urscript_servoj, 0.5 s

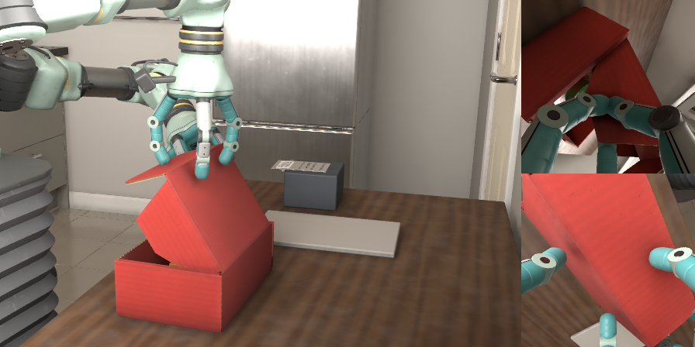R joints 112 -5 -94 66 -104 116 87, 491 94 979, -4 0 -100, -57 82 2, 83, tips 0 -50 147, 43 25 147, -43 25 147. L joints 61 75 -61 140 -138 54 78, 465 207 910, 66 -52 -54, 75 46 48, 2, tips 0 6 146, 7 -2 146, -11 -8 149. Torso joints 230. Base. Camera 927 -748 1205, -36 90 -25, 93 38 2
servoj([1.9529, -0.0801, -1.6468, 1.1443, -1.8182, 2.0230, 1.5181]) # right
rq_move(105) # right
set_thumb([0.000, -0.050, 0.147]) # right
set_index([0.043, 0.025, 0.147]) # right
set_middle([-0.043, 0.025, 0.147]) # right
servoj([1.0697, 1.3003, -1.0593, 2.4482, -2.4128, 0.9403, 1.3561]) # left
rq_move(251) # left
set_thumb([0.000, 0.006, 0.146]) # left
set_index([0.007, -0.002, 0.146]) # left
set_middle([-0.011, -0.008, 0.149]) # left
set_torso([0.230])
set_base([0.000, 0.000, 0.0000])

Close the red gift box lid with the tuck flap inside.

servoj([1.9285, -0.0653, -1.6410, 1.2034, -1.8384, 1.9820, 1.5783]) # right
set_middle([-0.044, 0.025, 0.147]) # right
servoj([1.0675, 1.2997, -1.0607, 2.4418, -2.4050, 0.9335, 1.3499]) # left
rq_move(255) # left
set_thumb([0.000, -0.001, 0.142]) # left
set_index([-0.003, 0.002, 0.140]) # left
set_middle([0.004, 0.002, 0.140]) # left
set_base([0.000, 0.000, -0.0004])
